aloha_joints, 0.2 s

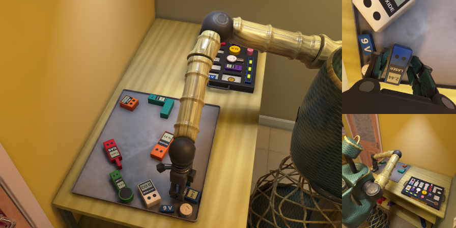R joints 105 -11 71 94 104 68 101, 524 358 837, 0 0 -100, -2 -100 0, 56. Torso joints 579. Base. Camera 326 936 1899, 26 -63 -73, -93 -38 0
[1.826, -0.190, 1.234, 1.633, 1.818, 1.181, 1.754, 0.50, 0.579, 0.000, 0.000, 0.000]

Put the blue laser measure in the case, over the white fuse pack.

[1.825, -0.192, 1.234, 1.631, 1.817, 1.181, 1.755, 0.37, 0.579, 0.000, 0.000, 0.000]
